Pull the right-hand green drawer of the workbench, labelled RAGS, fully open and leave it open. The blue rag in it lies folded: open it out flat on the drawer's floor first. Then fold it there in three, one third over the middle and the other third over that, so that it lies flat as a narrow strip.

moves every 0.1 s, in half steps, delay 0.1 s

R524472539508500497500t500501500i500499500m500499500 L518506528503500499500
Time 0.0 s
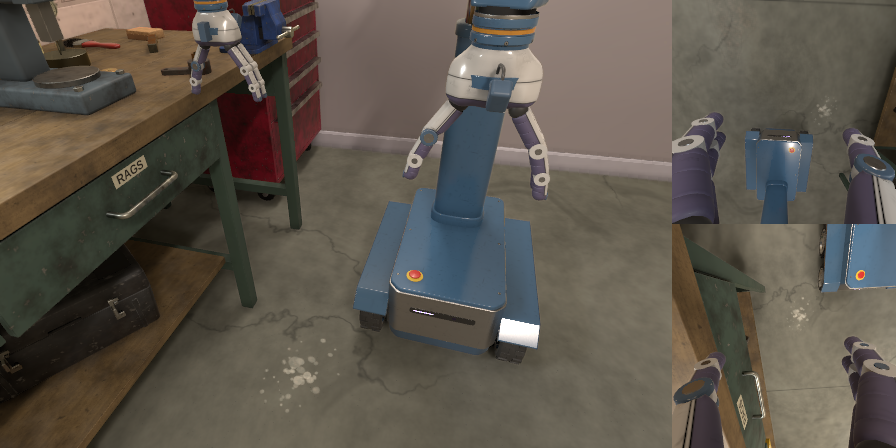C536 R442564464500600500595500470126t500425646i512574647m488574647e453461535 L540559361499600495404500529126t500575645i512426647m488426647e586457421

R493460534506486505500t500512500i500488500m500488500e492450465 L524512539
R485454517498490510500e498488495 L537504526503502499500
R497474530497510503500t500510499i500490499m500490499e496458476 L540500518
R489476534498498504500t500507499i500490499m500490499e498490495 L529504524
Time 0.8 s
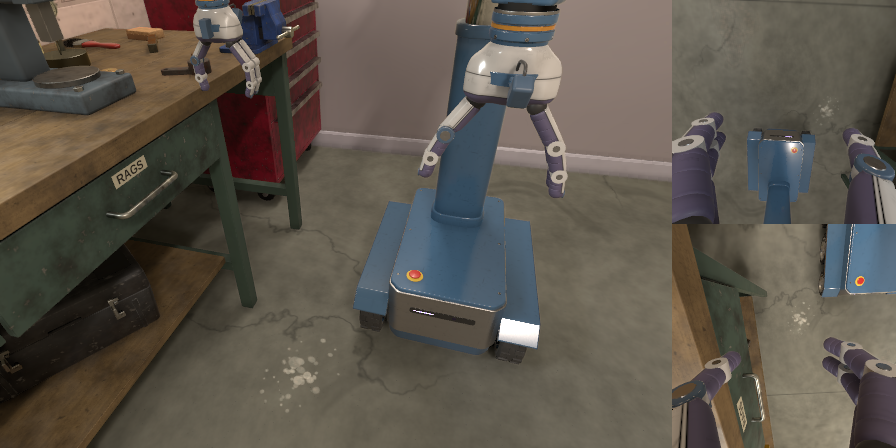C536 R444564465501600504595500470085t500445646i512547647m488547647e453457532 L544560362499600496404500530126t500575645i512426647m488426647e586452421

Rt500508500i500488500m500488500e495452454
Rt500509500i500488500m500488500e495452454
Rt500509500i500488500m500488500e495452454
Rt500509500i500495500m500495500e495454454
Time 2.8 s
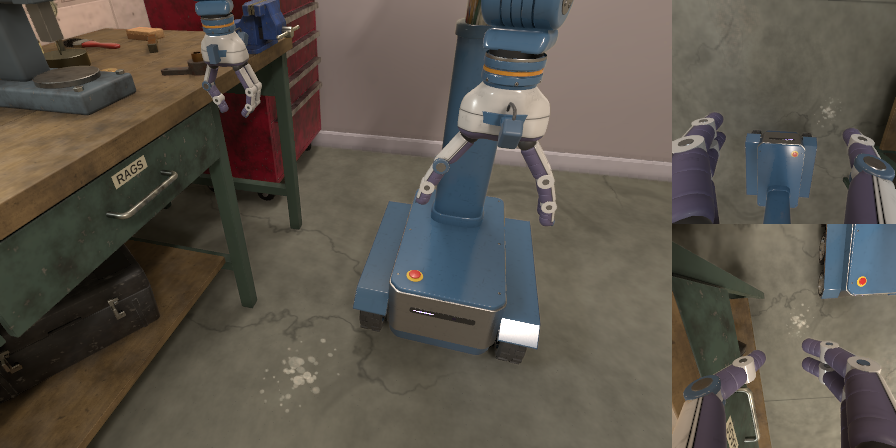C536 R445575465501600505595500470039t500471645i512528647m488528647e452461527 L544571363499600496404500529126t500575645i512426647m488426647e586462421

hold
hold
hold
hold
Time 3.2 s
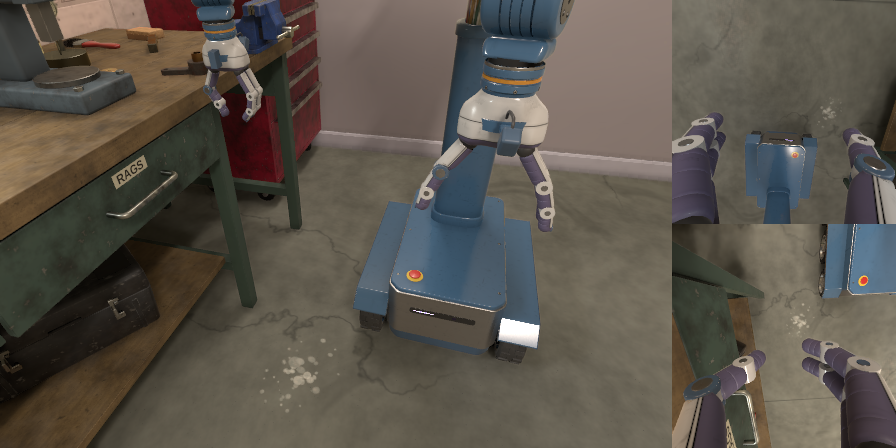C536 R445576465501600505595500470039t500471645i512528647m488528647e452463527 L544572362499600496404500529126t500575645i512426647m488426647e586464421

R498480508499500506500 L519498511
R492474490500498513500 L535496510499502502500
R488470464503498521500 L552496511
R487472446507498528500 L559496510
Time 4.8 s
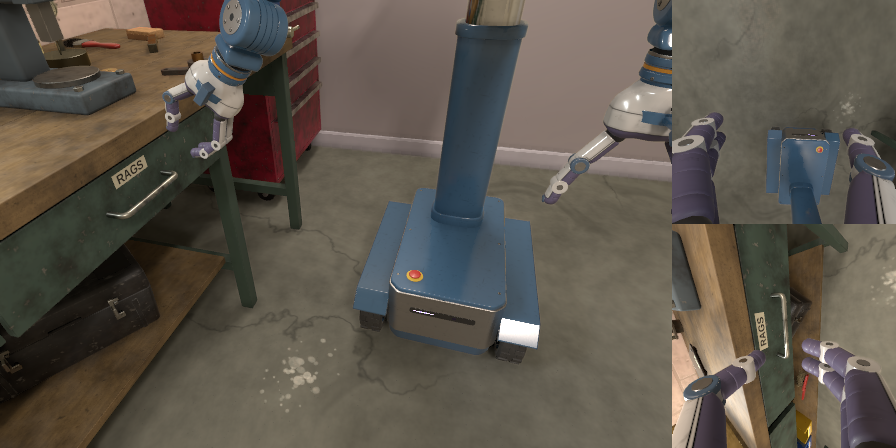C536 R434569417436575518571566478039t500471645i512528647m488528647e489454449 L587571362498600495405499530126t500575645i512426647m488426647e605445413

hold
hold
hold
hold
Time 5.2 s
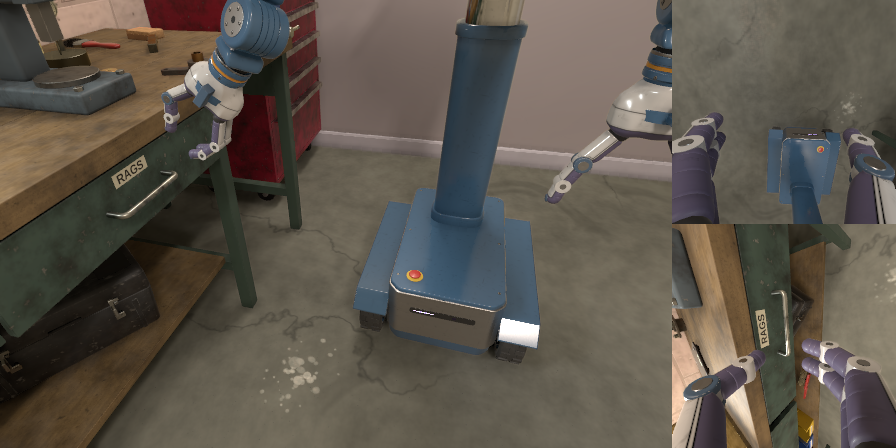C536 R434569417436575518571567477039t500471645i512528647m488528647e490455449 L587571362498600495405499530126t500575645i512426647m488426647e606444412

R500496509
hold
R500494509
hold
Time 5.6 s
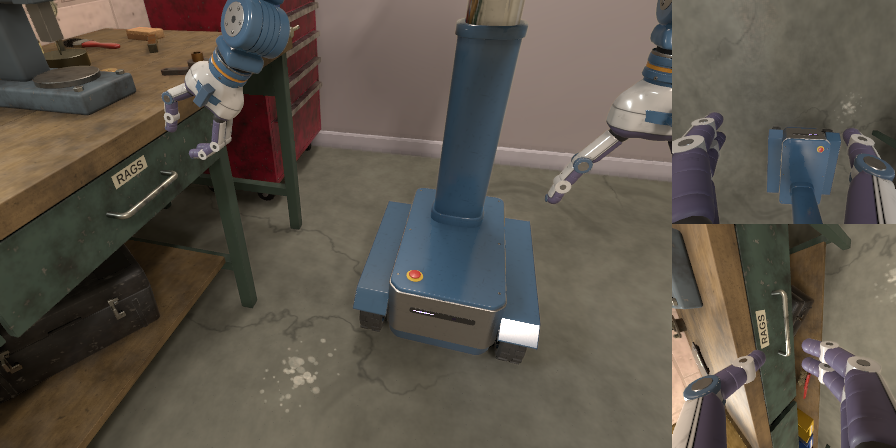C536 R434569417436575518571567477039t500471645i512528647m488528647e490454449 L587571362498600495405500530126t500575645i512426647m488426647e606444413

hold
hold
R487516514t500505500i500495500m500495500
R472536518502498501500
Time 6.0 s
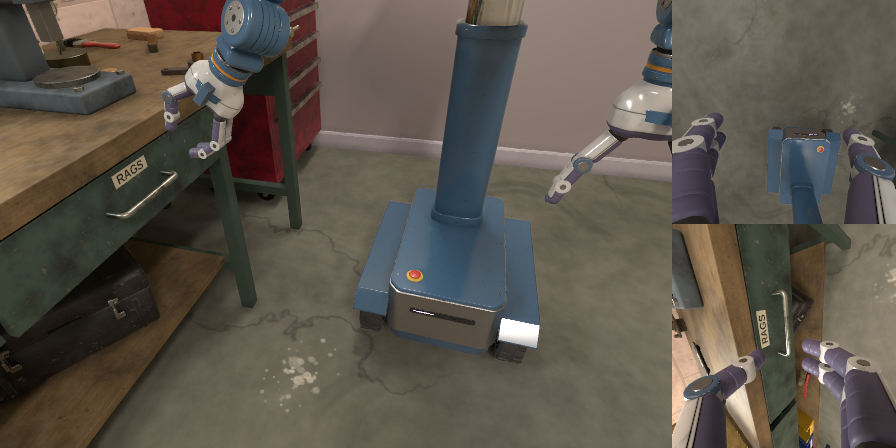C536 R434569417436574518571567477039t500471645i512528647m488528647e490454449 L587571362498600495405499530126t500575645i512426647m488426647e606444413

R456558524t500501500i500499500m500499500
R448570527502498501500t500506499i500495499m500495499
R446574530t500500501i500499500m500499500
R447570529502498501500t500505499i500496499m500496499
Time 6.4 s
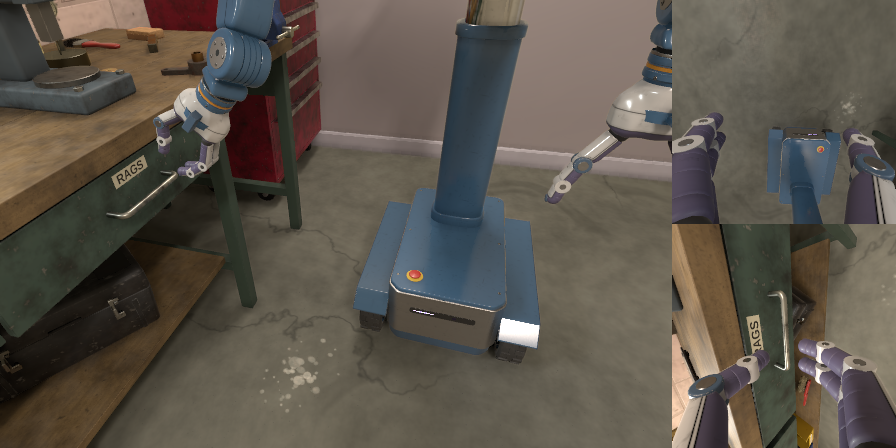C536 R423584421436574519571567479028t500477645i512522646m488522646e485471450 L587571362498600495405499530126t500575645i512426647m488426647e606444413

R453558527t500499500i500501500m500501500
R461548524t500499500
R468534521499500502500
R470528522
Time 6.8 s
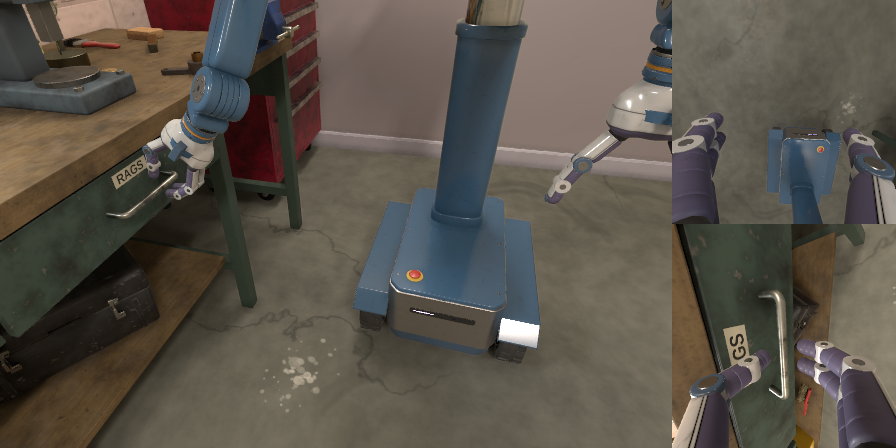C536 R414596424436574519571567480029t500477645i512523646m488523646e484486454 L587571362498600495405499530126t500575645i512426647m488426647e606444413

R476522520
R480518519
R492506518
R501494516
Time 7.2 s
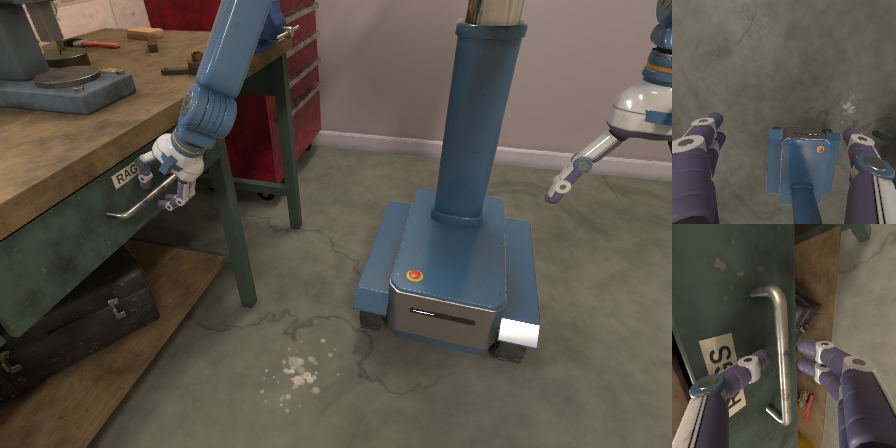C536 R408602426436574519571567480029t500476645i512523646m488523646e484495457 L587571362498600495405499530126t500575645i512426647m488426647e606444413

hold
hold
hold
Rt500505500i500496500m500496500
hold
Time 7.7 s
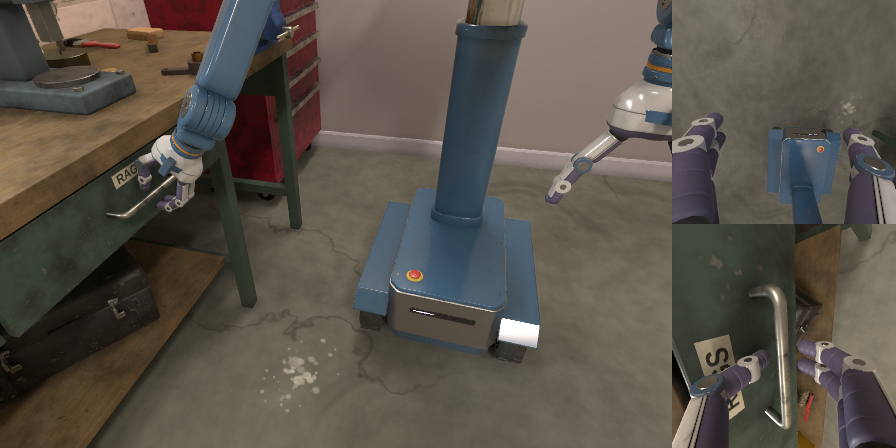C536 R408602426436574519571567480029t500476645i512523646m488523646e484496457 L587571362498600495405499530126t500575645i512426647m488426647e606444413

Rt500505500i500496500m500496500
Rt500505500i500496500m500496500
Rt500504500i500496500m500496500
Rt500505500i500496500m500496500
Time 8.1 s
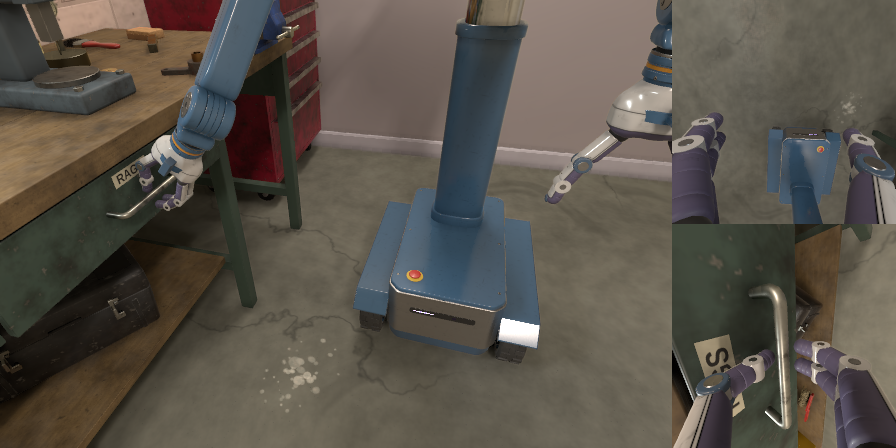C536 R408602426436574519571567480019t500482645i512518646m488518646e484496457 L587571362498600495405499530126t500575645i512426647m488426647e606444413

Rt500504500i500496500m500496500
Rt500504500i500496500m500496500
Rt500504500i500496500m500496500
Rt500504500i500496500m500496500
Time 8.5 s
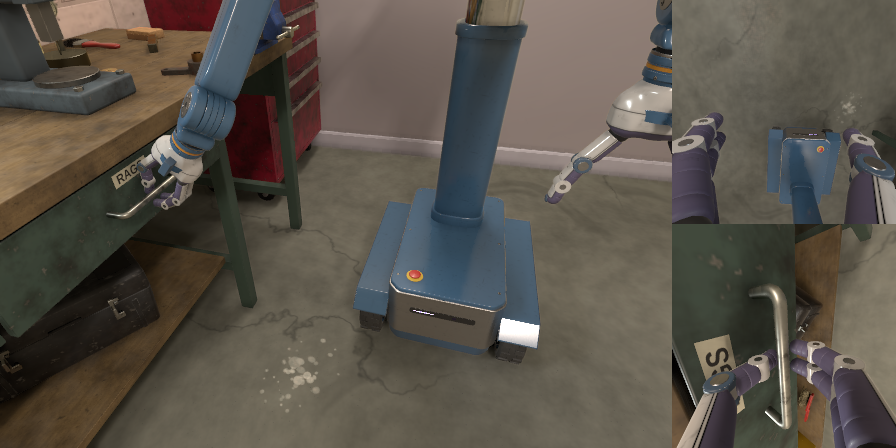C536 R408602426436574519571567480009t500488645i512514646m488514646e484496457 L587571362498600495405499530126t500575645i512426647m488426647e606444413

Rt500505500i500496500m500496500
Rt500499500i500496500m500496500
Ri500496500m500496500
Ri500496500m500496500
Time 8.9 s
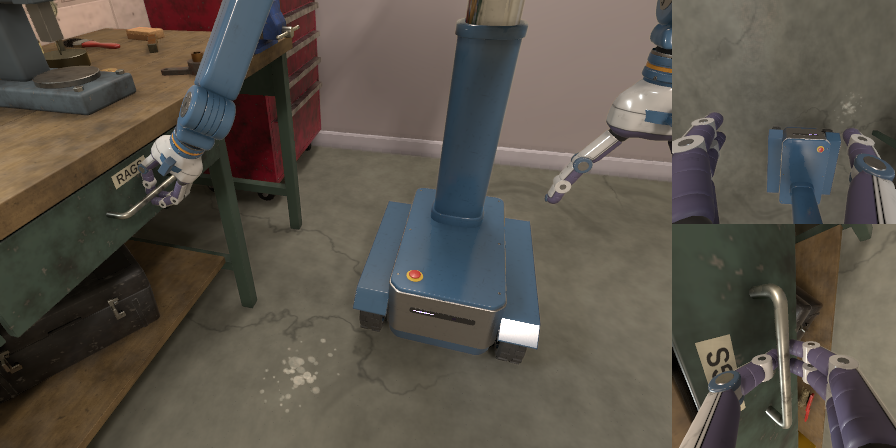C536 R408602426436574519571567480002t500490646i512509646m488509646e484496457 L587571362498600495405499530126t500575645i512426647m488426647e606444413

Rt500505498i500499499m500499499
Rt500515494i500492496m500492496
Rt500526486i500484491m500484491
Rt500531479i500478487m500478487
R512488512t500527481
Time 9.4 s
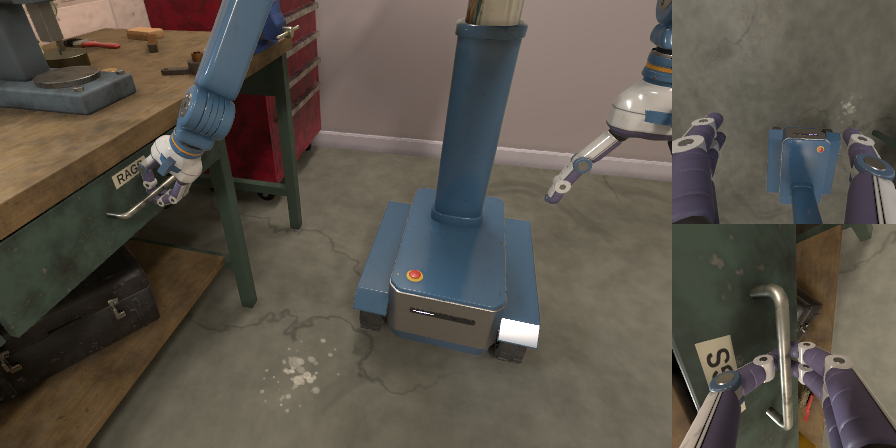C536 R408602426436574519571567480000t500495644i512504645m488504644e484496458 L587571362498600495405500530126t500575645i512426647m488426647e606444413

R523488508t500524484i500480489m500480489
R538488504
R561488497
R579490490
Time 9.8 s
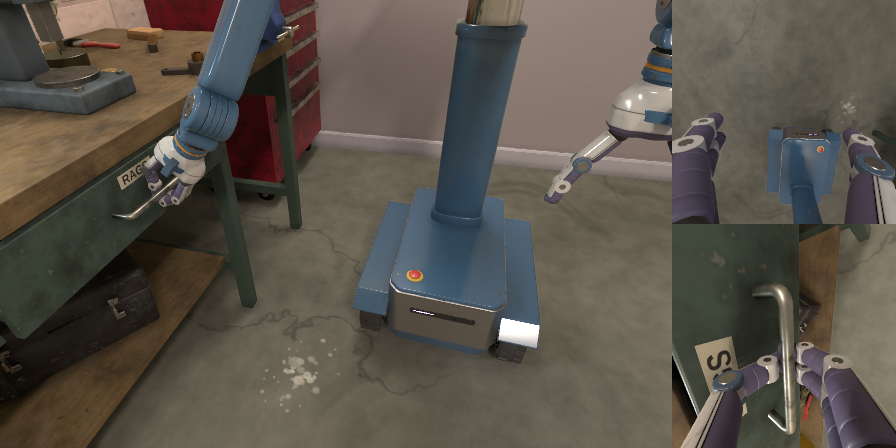C536 R412602425436574519571567480000t500498642i512502644m488502644e485494455 L587571362498600495405500530126t500575645i512426647m488426647e606444413

R597490485t500524483
R605490482
R610492480
R610492480
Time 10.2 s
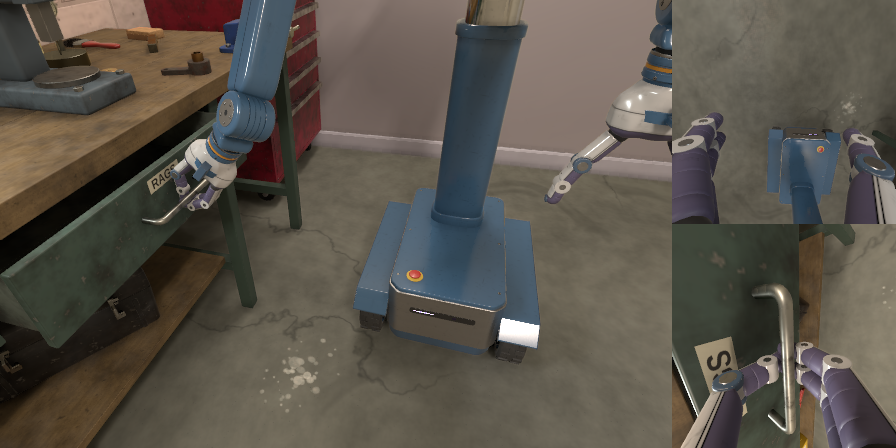C536 R430602419435574519571567480000t500498642i512502644m488502644e494488448 L587571362498600495405500530126t500575645i512426647m488426647e606444413

R608492479t500524484
R611494478t500524483
R611494478
R611494478
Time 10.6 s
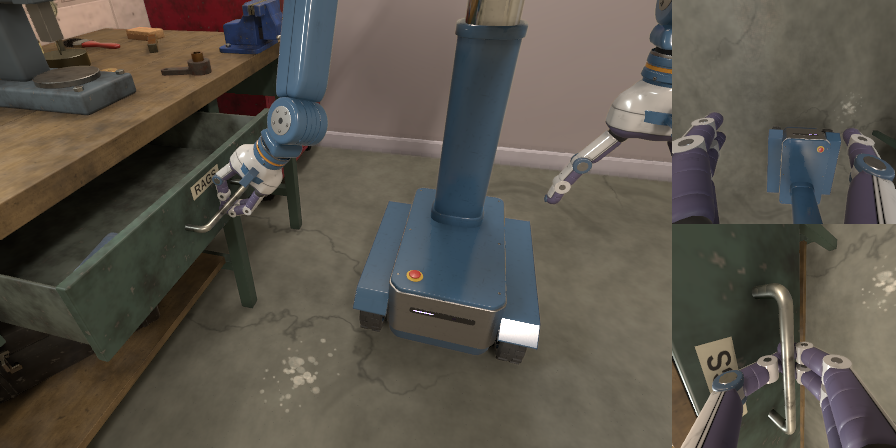C536 R448602414435574519571567480000t500498642i512502644m488501644e502486443 L587571362498600495405500530126t500575645i512426647m488426647e606444413

R608494479
R610494480
R610494480
R610496480
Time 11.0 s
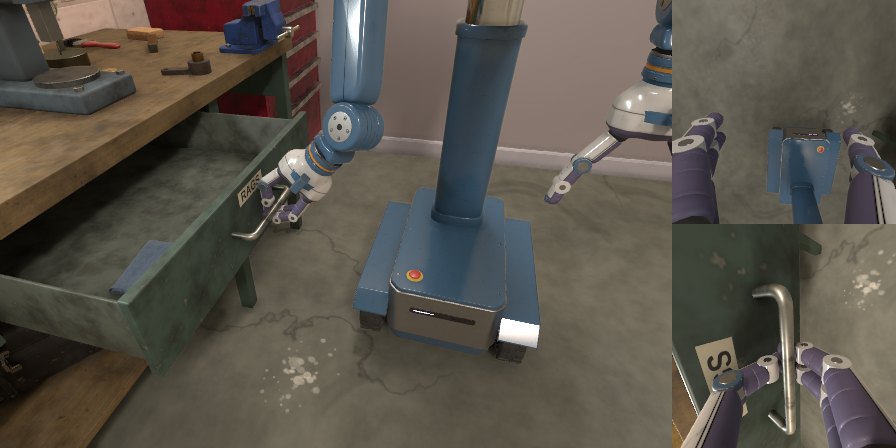C536 R472602407435574519571568480000t500498642i512502644m488502644e519487438 L587571362498600495405500530126t500575645i512426647m488426647e606444413

R605496482
R598494483 L502496505
R578494489
R560494494
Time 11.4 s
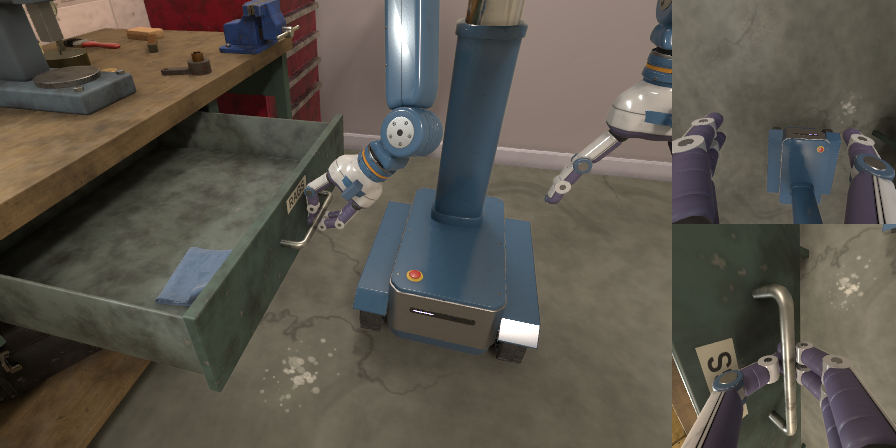C536 R489602402435574519571568480000t500499642i512501644m488501644e528489438 L587571362498600495405500530126t500575645i512426647m488426647e606444413

R545494499498498499500t500523484
R538494500
R525494503
Ri500482489m500482489
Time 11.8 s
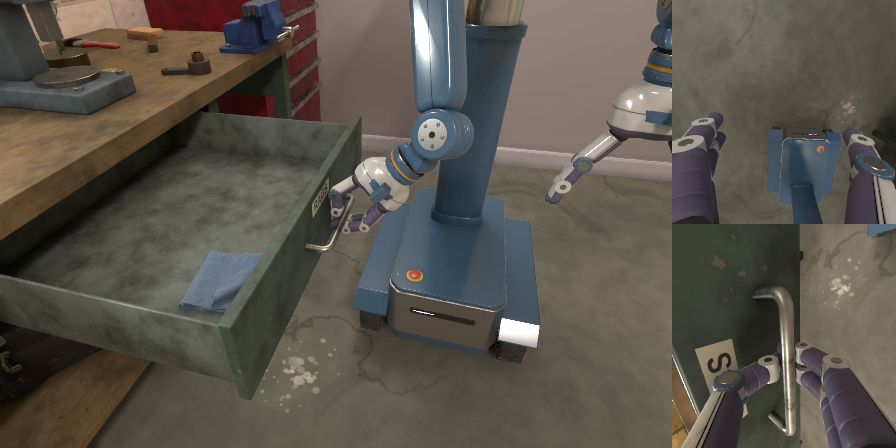C536 R498602400435574519571568480000t500498642i512501644m488501644e533491439 L587571362498600495405500530126t500575645i512426647m488426647e606444413

Rt500526482i500482489
Rm500482489
hold
hold
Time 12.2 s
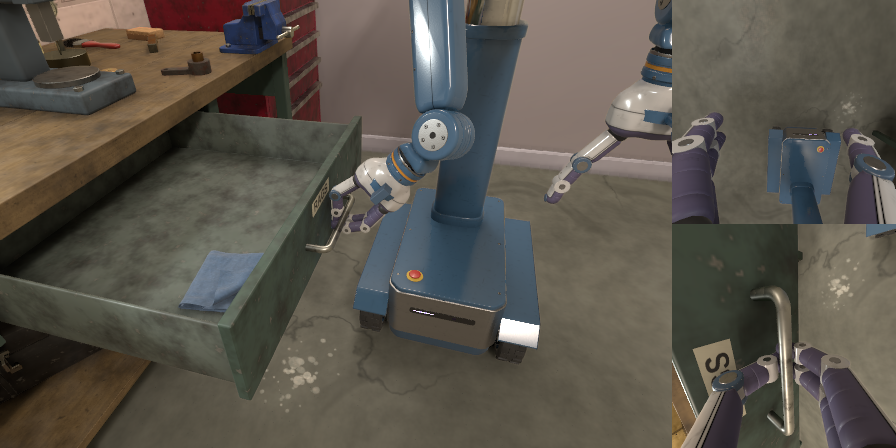C536 R498602400435574519571567480000t500497643i512500644m488500643e534491439 L587571362498600495405500530126t500575645i512426647m488426647e606444412

hold
hold
hold
hold
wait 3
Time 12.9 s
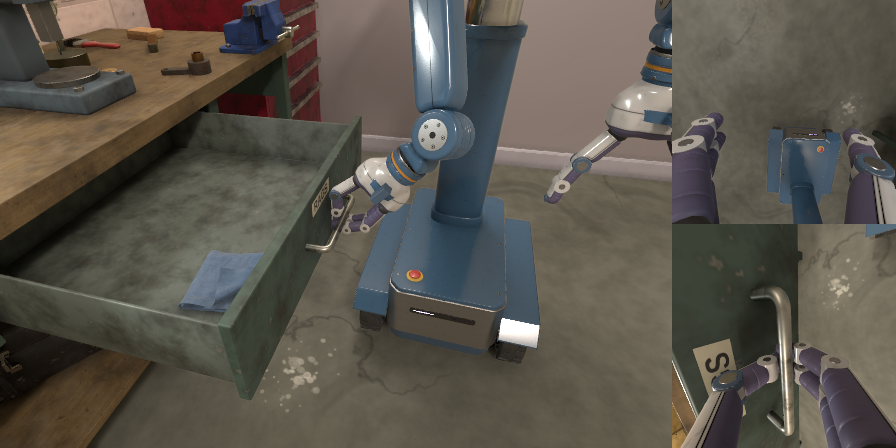C536 R498602400435574519571567480000t500497643i512500644m488500644e534491439 L587571362498600495405500530126t500575645i512426647m488426647e606444412

hold
Rt500519488i500487493m500487493
Rt500506497i500496498m500496498
Rt500499500i500501500m500501500
Rt500498500i500503500m500503500
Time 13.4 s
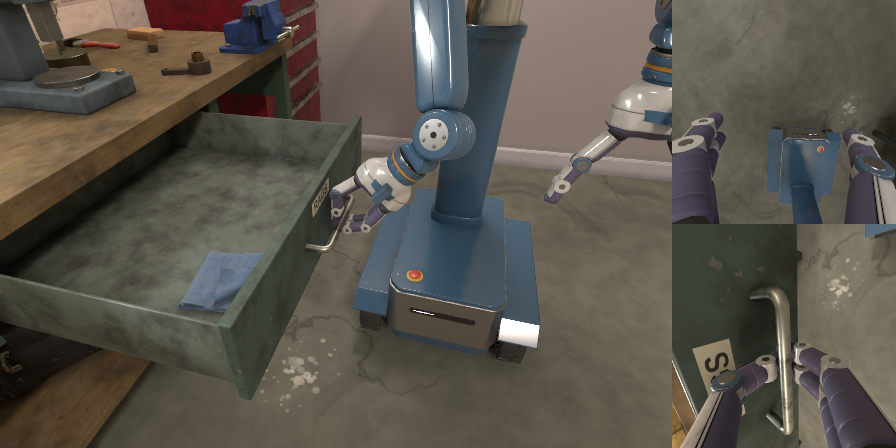C536 R499602400435574519571567480000t500494644i512501644m488501644e534491439 L587571362498600495405500530126t500575645i512426647m488426647e606444413

R513492506t500497499i500506500m500506500
Rt500483499i500520501m500520501
Rt500475499i500526502m500526502
Rt500476499
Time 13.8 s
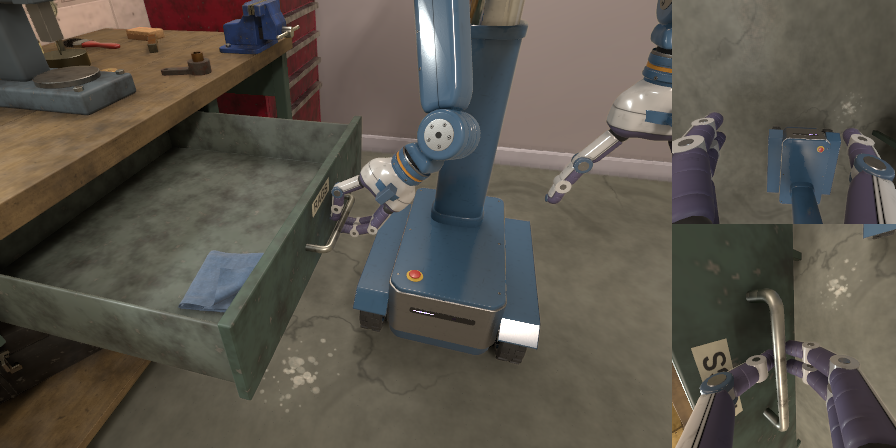C536 R500602400435574518571567480014t500482644i512513645m488513645e535491439 L587571362498600495405499530126t500575645i512426647m488426647e606444413

Rt500491501m500512501
Rt500499501
Ri500502500
Rt500500501
R504490506t500499501m500501500
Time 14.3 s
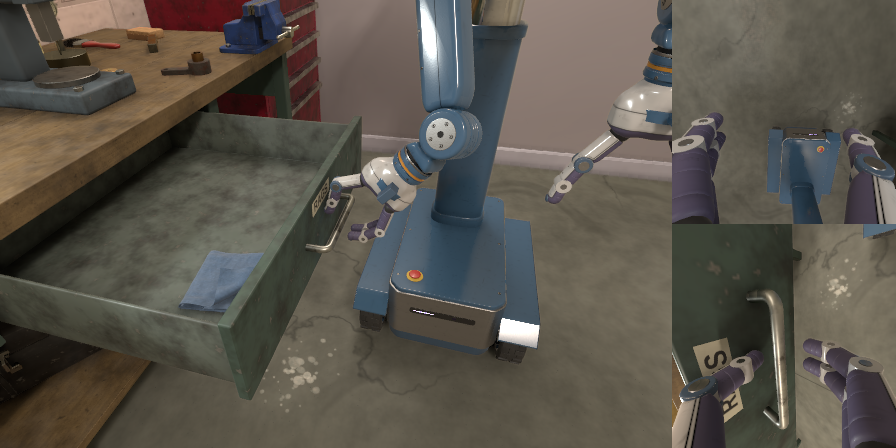C536 R501602400435574518571567480042t500469645i512529646m488529646e535491439 L587571362498600495405499530126t500575645i512426647m488426647e606444412

R514474502498500495500
R525454498497498492500
R523432497499496488500
R510414502502492486500
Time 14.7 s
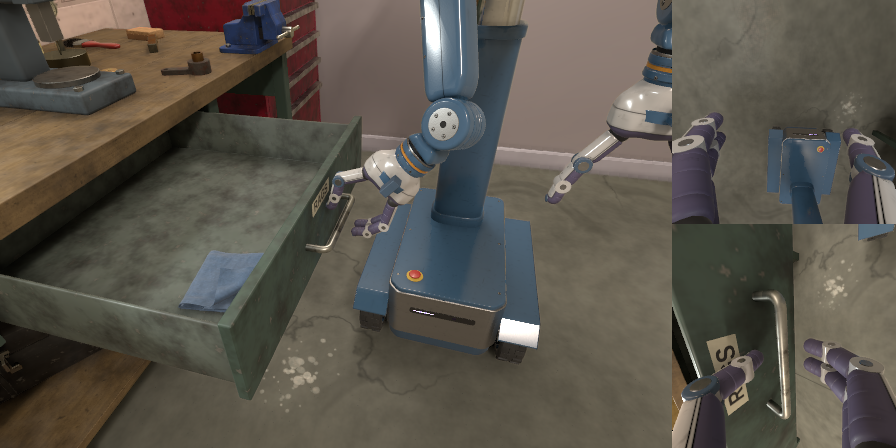C536 R503597399438576517574565480044t500468646i512529646m488530646e537480436 L587571362498600495405500530126t500575645i512426647m488426647e606444412

R488398508504488482500
R469396510507484481500
R458406509508480482500
R456426509512474483500
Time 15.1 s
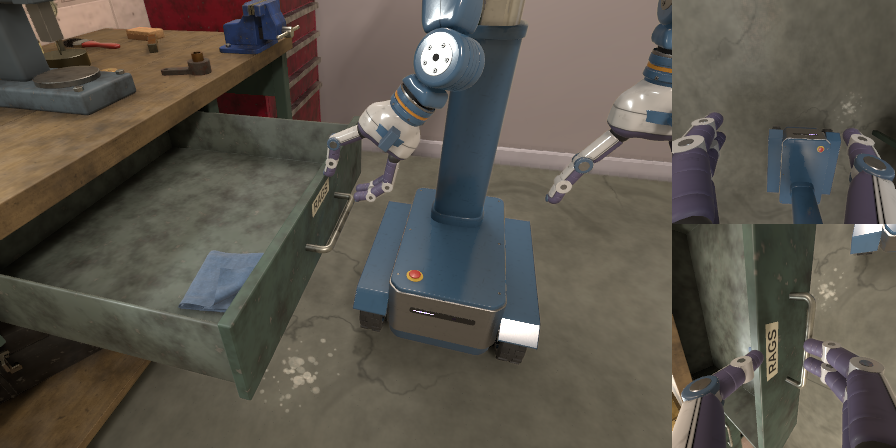C536 R501579400445582514581557487044t500468646i512529646m488530646e538460436 L587571362498600496405499530126t500575645i512426647m488426647e606444412

R454452503513470486500
R454474499513466491500
R455492497512466492500
R457500498512466492500
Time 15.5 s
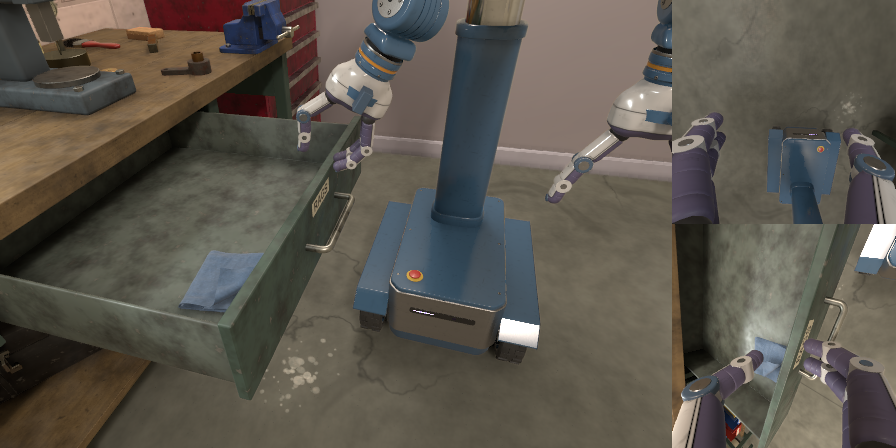C536 R491569400451587510587548512044t500468646i512529646m488530646e529447439 L587571362498600495405499530126t500575645i512426647m488426647e606444412

R457504498512464492500
R457506498512464492500
R458506496512464492500
R457506498512464492500
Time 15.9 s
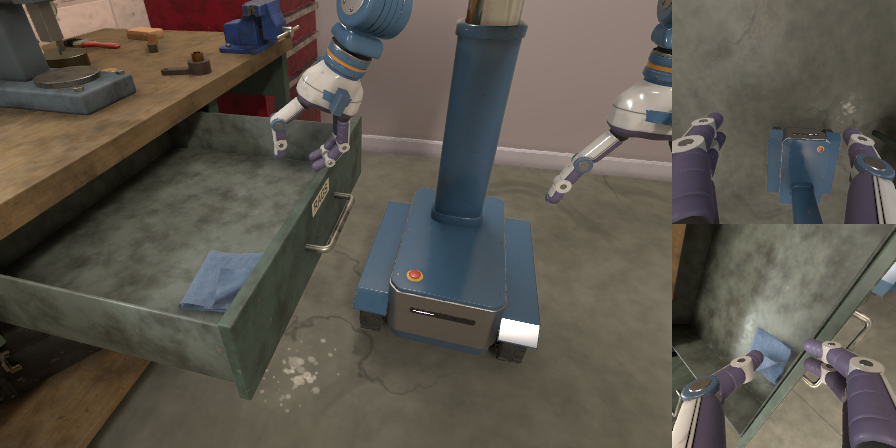C536 R483570398454589507584541535044t500468646i512529646m488530646e521447439 L587571362498600495405499530126t500575645i512426647m488426647e606444412

R457504498511464494500
R457504498511464494500
R457506498511464494500
R457506498512464492500
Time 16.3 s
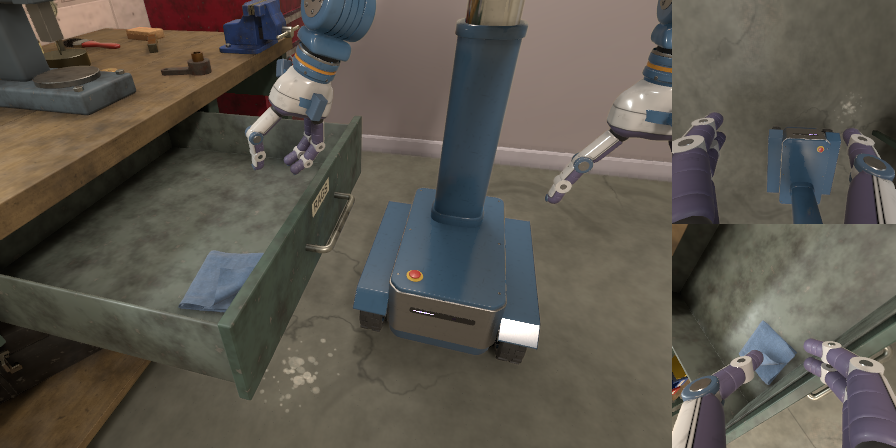C536 R474571397458591504574532559044t500468646i512529646m488530646e512449441 L587571362498600495405499530126t500575645i512426647m488426647e606444413

R457506498512464492500
R457504498512466492500
R457504498511466494500
R457504498511464494500
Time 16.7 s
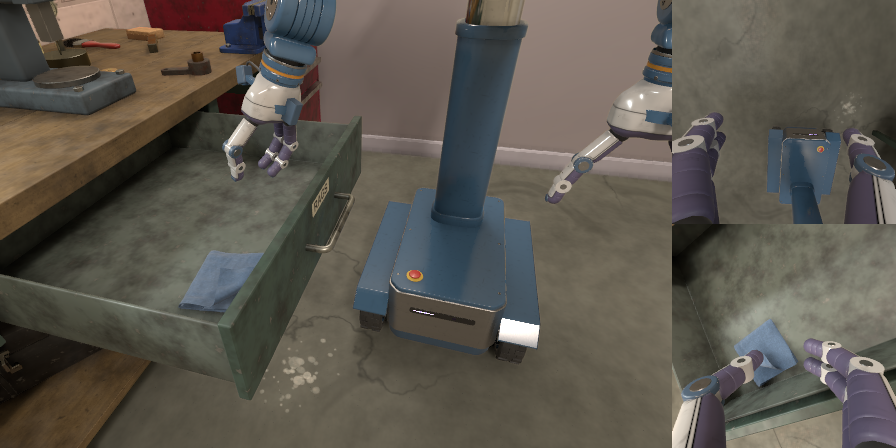C536 R465573395463593502558521578044t500468646i512529646m488530646e504452443 L587571362498600495405499530126t500575645i512426647m488426647e606444412

R457504498511462494500
R461506500512466492500
R464504501510470493500
R472502503508476497500
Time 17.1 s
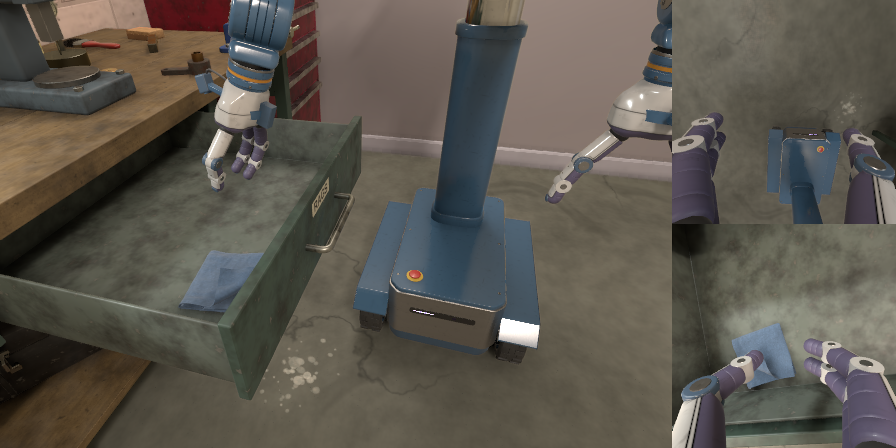C536 R456575393468595502537511592044t500468646i512529646m488530646e497456445 L587571362498600495405499530126t500575645i512426647m488426647e606444412

R485498504504486500500
hold
hold
hold
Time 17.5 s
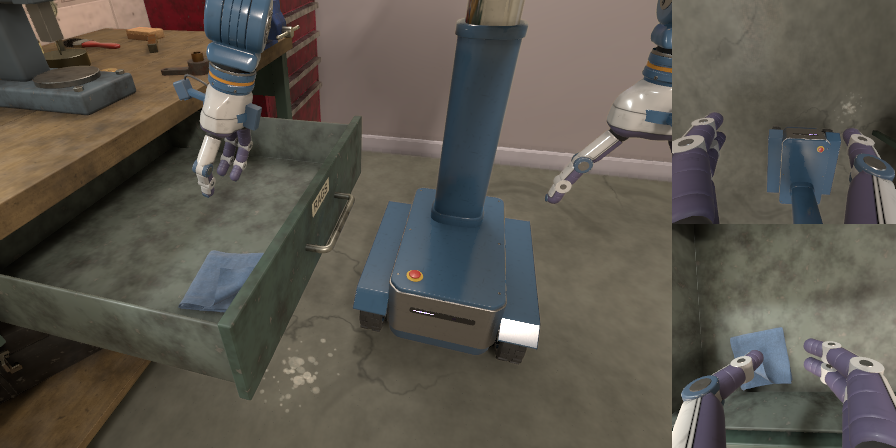C536 R452576393470595502527507596044t500468646i512529646m488530646e494459446 L587571362498600495405499530126t500575645i512426647m488426647e606444413

hold
R499496506 L500502504
Re505546494 L500506504e501546487
L500510504
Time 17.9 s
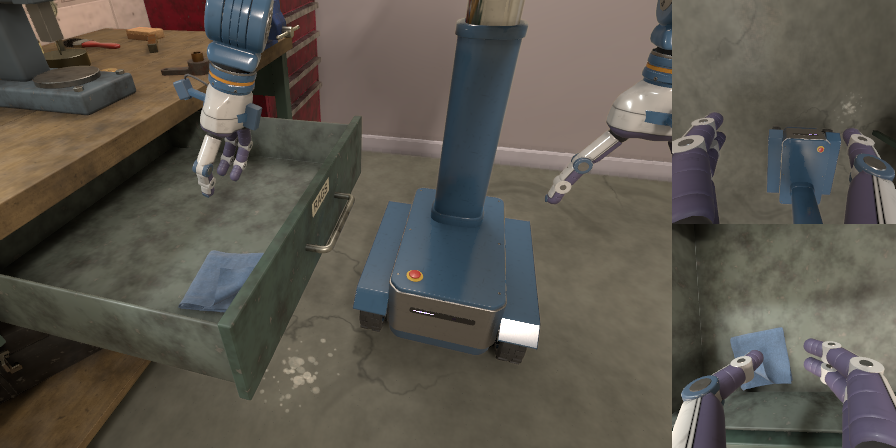C536 R452576393470595502527507596044t500468646i512529646m488530646e495459446 L587572362498600495405500530126t500575645i512426647m488426647e606445412

Re504546495 L500512504e501552487
Re504546495 L500514504e501556487
Re504548495 L500520504e501560487
Re504546495 L498522504e501562487
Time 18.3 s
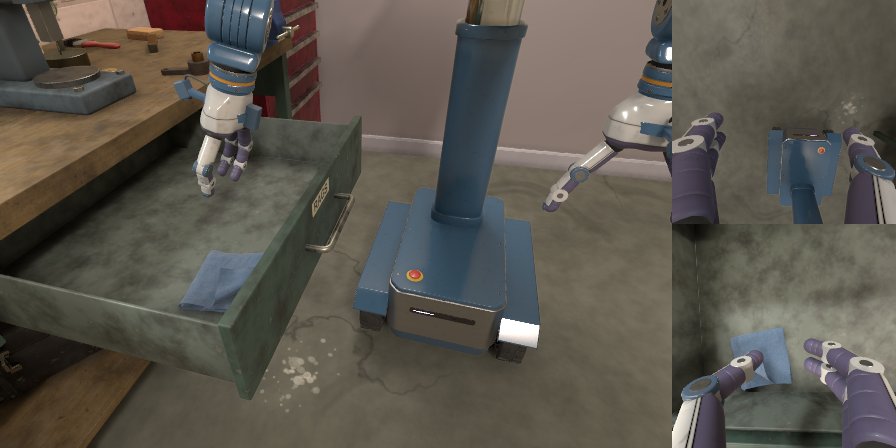C536 R452576393470595502527507596044t500468646i512529646m488530646e494459446 L587575362498600495405499530126t500575645i512426647m488426647e606448412

R499494506e504546495 L500524504e501564487
Re504550495 L500530504e501568487
Re504548495 L501530503e501570487
Re504550495 L500534504e501572487
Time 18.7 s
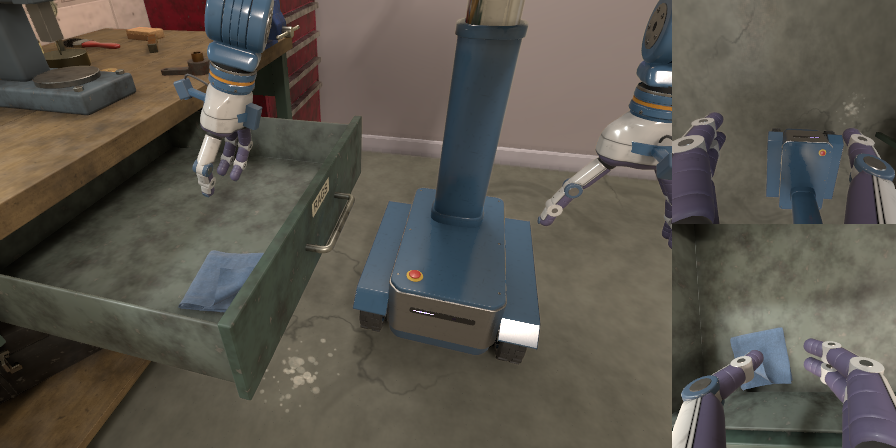C536 R452576393470595502527507596044t500468646i512529646m488530646e494460447 L587581362498600495405499530126t500575645i512426647m488426647e606453412

Re504552495 L500536504e501576487
Re504552495 L500538504e501578487
R500496504e504552495 L500540504e501578487
Re505554494 L500542504e501580487
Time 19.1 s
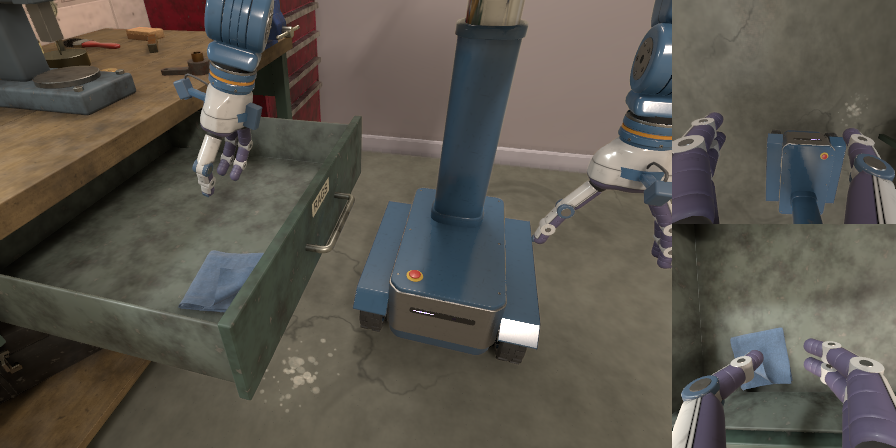C536 R452576393470595501527507596044t500468646i512529646m488530646e494462449 L587589362498600495405499530126t500575645i512426647m488426647e606461412

Re505554494 L500544504e501582487
Re505554494 L500546504e501584487
Re503554493 L501544503e501582487
R500496504500500500500e503554493 L501546503e501582487
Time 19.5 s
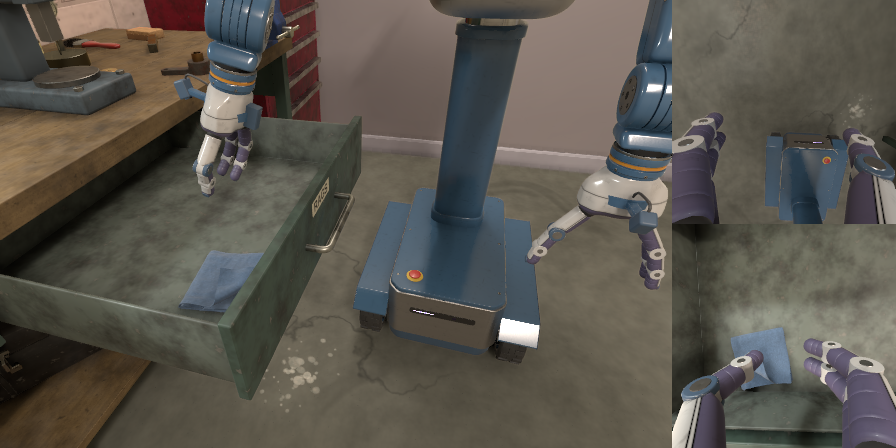C536 R452576393470595502527507596044t500468646i512529646m488530646e495464451 L587599362498600496405499530126t500575645i512426647m488426647e606471412

Re504556491 L500546504e501582487
Re504556491 L500544504e501582487
Re504558491 L498542504e501580489
Re504558491 L499542502e501580489
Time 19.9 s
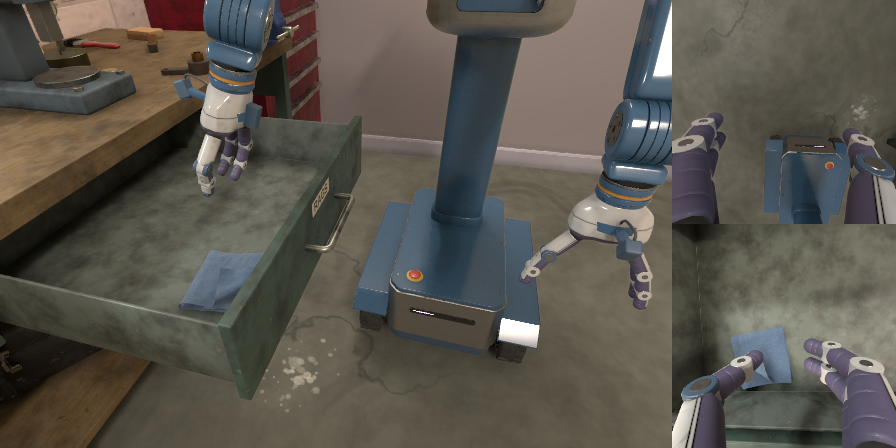C536 R452575392470595501527507596044t500468646i512529646m488530646e496467454 L587608362498600496405499530126t500575645i512426647m488426647e606481412

Re504558491 L500544504e501582489
Re503558488 L500542504e502578490
Re503560488 L500542504e501578489
R500498504e504560486 L501540503e502576490
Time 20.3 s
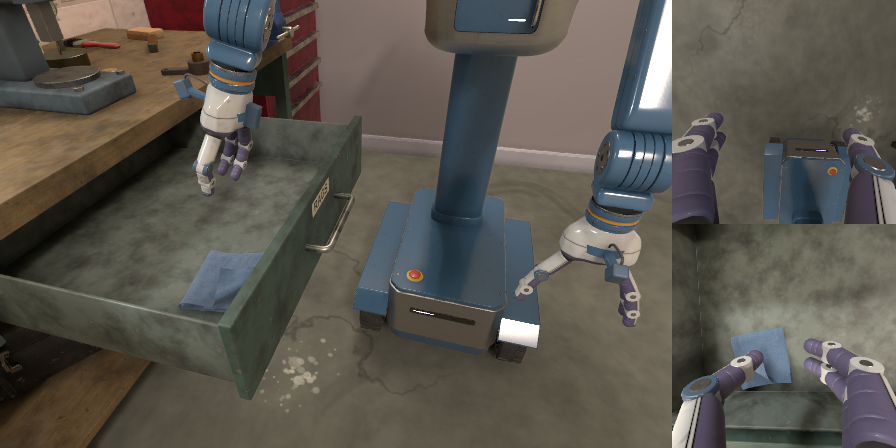C536 R452575392470595501527507596044t500468646i512529646m488530646e497472458 L587619362498600495405499530126t500575645i512426647m488426647e606493412

Re504560486 L501538503e502574490
Re504560486 L500536504e502572490
R500498504e504560486 L500532504e502570492
Re503560484 L500530504e502566492
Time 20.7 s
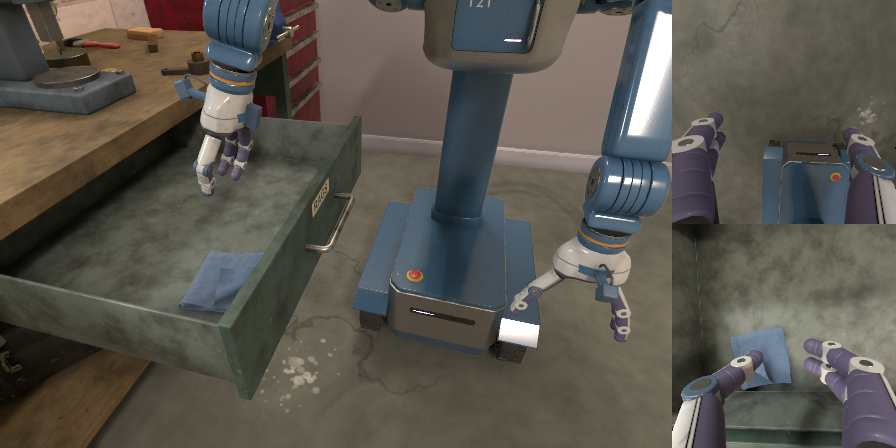C536 R452576393470595501527507596044t500468646i512529646m488530646e497476460 L587626362498600496405499530126t500575645i512426647m488426647e606499412

Re502556481 L501526503e502564490
Re501552478 L501524503e501560489
Re499550478 L501520503e501556489
R500500504 L500518504e501552489
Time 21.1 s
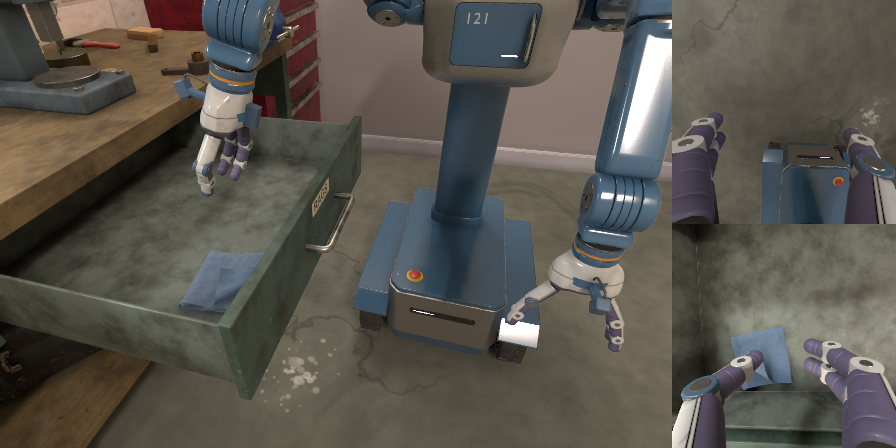C536 R452575392470595502527507596044t500468646i512529646m488530646e498480462 L587632362498600496405499530126t500575645i512426647m488426647e606506412

Re500546476 L498516504e501550489
L499512502
Re499540473 L501508503e501544489
L501504503
